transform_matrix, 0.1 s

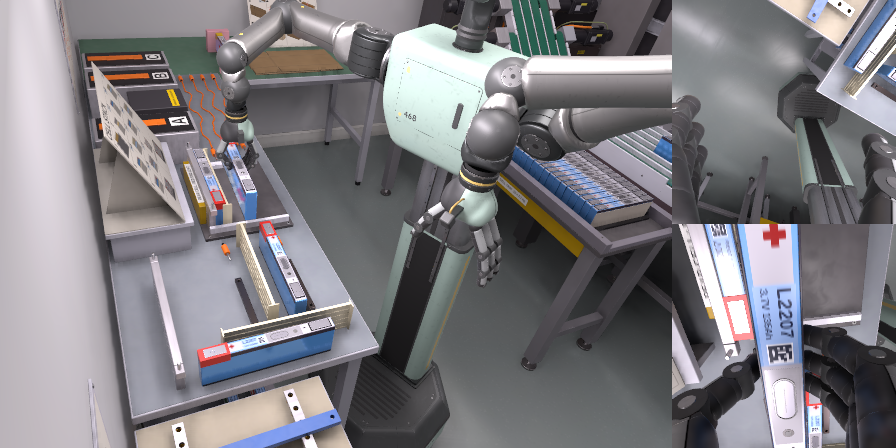R 287 -493 222, -2 2 -100, -89 45 3, 26, tips 0 -24 144, 23 20 147, 0 20 147, -23 20 147. L 423 244 467, 0 0 -100, 0 -100 0, 126, tips 0 76 145, 23 -74 147, 0 -74 147, -23 -74 147. Base. Camera 1116 483 1039, -64 -46 -62, -66 75 12
right matrix: -0.452 -0.892 -0.025 0.287 -0.892 0.452 0.018 -0.493 -0.005 0.030 -1.000 0.222; gripper: 0.026; thumb: 0.000 -0.024 0.144; index: 0.023 0.020 0.147; middle: 0.000 0.020 0.147; ring: -0.023 0.020 0.147
left matrix: 1.000 0.000 -0.003 0.423 0.000 -1.000 0.003 0.244 -0.003 -0.003 -1.000 0.467; gripper: 0.126; thumb: 0.000 0.076 0.145; index: 0.023 -0.074 0.147; middle: 0.000 -0.074 0.147; ring: -0.023 -0.074 0.147
base: 0.000 0.000 0.000

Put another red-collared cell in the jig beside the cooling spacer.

right matrix: -0.443 -0.896 -0.022 0.261 -0.897 0.443 0.013 -0.539 -0.002 0.025 -1.000 0.228; gripper: 0.011; thumb: 0.000 0.009 0.128; index: 0.023 0.002 0.140; middle: 0.000 -0.001 0.139; ring: -0.023 0.002 0.140
left matrix: 1.000 0.000 -0.002 0.423 0.000 -1.000 0.002 0.245 -0.002 -0.002 -1.000 0.467
